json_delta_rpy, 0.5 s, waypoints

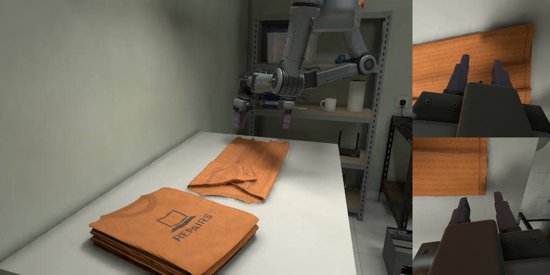R 189 -165 105, 6 -3 -100, 33 -94 5, 43. L 376 -27 114, 17 1 -99, -21 -98 -5, 40. Base. Camera -188 1382 459, 45 -86 -26, -89 -46 1

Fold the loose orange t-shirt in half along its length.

{"right": {"position": {"x": -1.9, "y": 4.9, "z": 0.6}, "rotation": {"roll": 0.9, "pitch": 1.2, "yaw": -3.1}}, "left": {"position": {"x": 9.5, "y": -25.3, "z": -0.7}, "rotation": {"roll": -1.0, "pitch": -0.8, "yaw": 6.3}}}
